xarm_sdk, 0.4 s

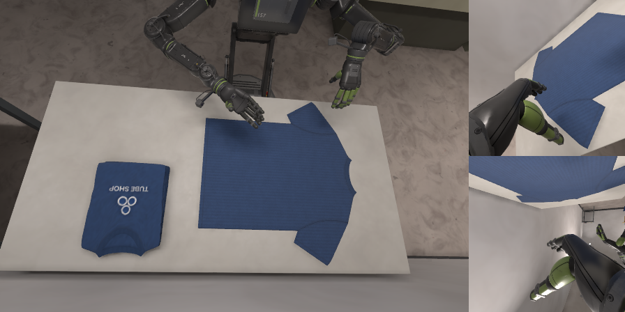R 605 -126 1102, 80 25 54, 14 81 -57, 96, tips 15 -12 123, 21 106 124, 4 106 125, -13 107 122, -28 104 102. L 430 249 1022, 0 0 -100, -100 0 0, 96, tips 15 12 123, 21 -106 124, 4 -106 125, -13 -107 122, -28 -104 102. Base. Camera 949 -217 1740, -31 9 -95, -1 100 10
right.set_servo_cartesian([604.8, -126.0, 1101.8, -46.6, 37.9, -42.6])
right.set_gripper_position(850)
right.move_thumb(15.0, -12.0, 123.1)
right.move_index(21.1, 105.7, 124.2)
right.move_middle(4.0, 106.3, 125.3)
right.move_ring(-12.5, 106.7, 121.6)
right.move_little(-28.2, 104.4, 102.2)
left.set_servo_cartesian([429.7, 248.9, 1021.8, 179.9, -0.1, -90.0])
left.set_gripper_position(850)
left.move_thumb(15.1, 12.0, 123.1)
left.move_index(21.1, -105.6, 124.2)
left.move_middle(4.0, -106.2, 125.3)
left.move_ring(-12.5, -106.9, 121.5)
left.move_little(-28.1, -104.4, 102.2)
base.move(0.0, 0.0, 0.0)

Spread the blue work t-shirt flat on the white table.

right.set_servo_cartesian([607.0, -203.8, 971.5, -111.5, 69.3, -117.7])
right.move_thumb(14.9, -12.0, 123.1)
left.set_servo_cartesian([429.7, 248.7, 1021.9, 179.9, -0.1, -90.0])
